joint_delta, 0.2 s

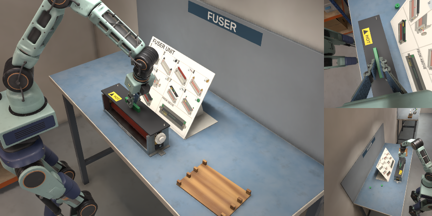R joints 22 32 -29 102 32 73 -156, 385 -221 141, 0 42 -91, 100 1 0, 11. Torso joints 389. Base. Camera -201 -1255 1013, 46 65 -61, 81 -59 -2

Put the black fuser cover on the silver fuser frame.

R502503502503502494497489 B500500500
